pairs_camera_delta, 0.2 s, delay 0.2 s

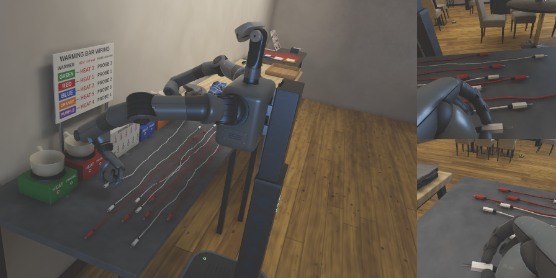R -128 -145 2173, -6 57 82, 89 40 -22, 0, tips 17 34 108, 25 55 109, 6 44 66, -13 42 59. L -388 181 1376, -27 96 -10, -96 -27 0, 0, tips 16 -34 107, 25 -55 109, 6 -44 65, -13 -42 59. Base. Camera 827, 13 -90 -41

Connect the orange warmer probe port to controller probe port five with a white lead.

R: position x=+0 y=-2 z=-12 rotation rx=+0.5 ry=-2.9 rz=-1.6 thumb thumb_x=+1 thumb_y=+10 thumb_z=-4 index index_x=-1 index_y=-10 index_z=-6 middle middle_x=+0 middle_y=+0 middle_z=+0 ring ring_x=+0 ring_y=+0 ring_z=+0 | L: position x=+10 y=-17 z=+15 rotation rx=+0.1 ry=+0.9 rz=+0.4 thumb thumb_x=+2 thumb_y=-11 thumb_z=-5 index index_x=-1 index_y=+10 index_z=-6 middle middle_x=+0 middle_y=+0 middle_z=+0 ring ring_x=+0 ring_y=+0 ring_z=+0 | base forward=+0 left=+0 turn_left=+0.0
